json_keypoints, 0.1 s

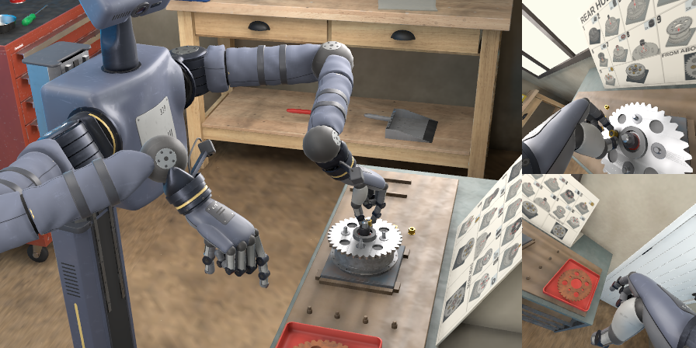R 460 -323 1102, 0 0 -100, 100 0 0, 56, tips 15 -1 125, 15 95 126, 6 44 74, -10 40 65, -22 39 59. L 542 119 966, 0 1 -100, -64 -77 0, 3, tips 15 -34 125, 16 -59 126, 6 -43 74, -10 -41 66, -21 -39 60. Base. Camera 939 -1207 1826, -38 79 -48, 91 42 -4
{"right": {"points": [459.1, -323.4, 1222.0, 421.6, -323.4, 1101.9, 497.5, -323.5, 1102.2], "thumb": [15.2, -1.4, 124.6], "index": [14.7, 95.2, 125.6], "middle": [6.3, 43.9, 73.8], "ring": [-9.9, 39.8, 65.5], "little": [-21.7, 38.7, 59.1]}, "left": {"points": [542.3, 118.8, 1086.0, 534.7, 110.8, 966.0, 549.2, 128.1, 966.1], "thumb": [14.8, -33.6, 124.7], "index": [15.6, -59.0, 126.2], "middle": [6.0, -43.4, 74.0], "ring": [-9.8, -40.5, 66.1], "little": [-21.5, -39.1, 59.7]}, "base": [0.0, 0.0, 0.000]}

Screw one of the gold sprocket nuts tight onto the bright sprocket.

{"right": {"points": [459.1, -323.3, 1222.0, 421.4, -323.3, 1101.9, 497.7, -323.4, 1102.2], "index": [14.8, 95.6, 125.6], "middle": [6.4, 43.6, 73.1], "ring": [-9.9, 39.9, 65.6], "little": [-21.2, 38.4, 58.6]}, "left": {"points": [542.2, 118.8, 1085.8, 534.9, 112.1, 965.8, 548.9, 126.9, 965.8], "thumb": [16.8, -50.6, 117.7], "index": [18.6, -40.0, 118.2], "middle": [6.0, -43.4, 72.0], "ring": [-9.8, -40.5, 64.1], "little": [-21.4, -39.1, 57.7]}, "base": [0.0, -0.2, 0.000]}
